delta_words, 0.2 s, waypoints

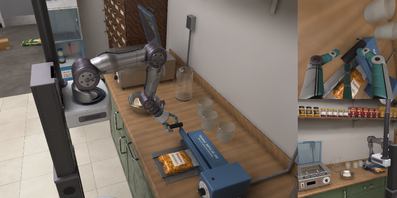R 118 845 1031, 55 81 19, 67 -29 -68, 42, tips 0 -26 123, 26 15 124, -23 13 123. Camera 939, 0 55 84, 100 0 0

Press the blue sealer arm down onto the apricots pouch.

R down 16 away 2 tipleft 1 close 15t500500500i493496499m499500500
